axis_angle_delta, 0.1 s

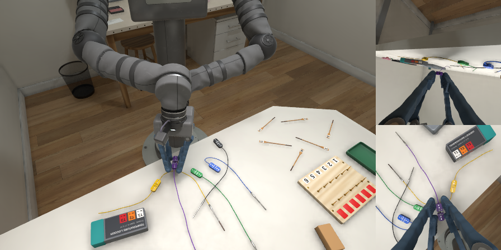R 685 -53 837, 28 -7 -96, -24 -97 1, 14. L 649 -46 838, 90 -19 -39, 20 98 -1, 15. Camera 1042 -61 1381, -69 10 -72, 14 99 -1

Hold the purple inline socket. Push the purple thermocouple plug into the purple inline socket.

right position: -0.1 0.0 0.0; rotation: 0.44 0.82 0.36 0.4; gripper: 0.0
left position: 0.2 0.0 0.1; rotation: -0.10 -0.97 0.23 0.5; gripper: 0.8
